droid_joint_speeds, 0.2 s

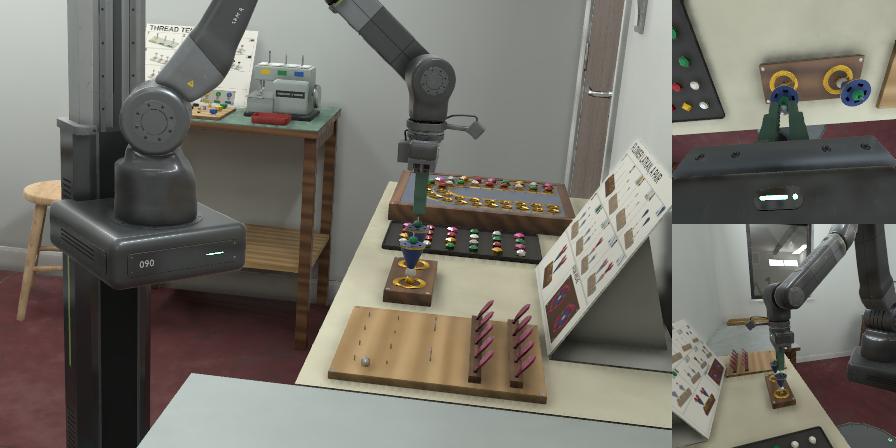R joints -60 38 93 0 49 15, 350 367 121, 0 0 -100, 70 -71 0, 11. Torso joints 462. Base. Camera 1569 -739 538, -77 58 -27, 59 81 6

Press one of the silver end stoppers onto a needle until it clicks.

[0.00, 0.01, 0.00, 0.00, -0.01, 0.00, 1.00, 0.000, 0.000, 0.000, 0.00]
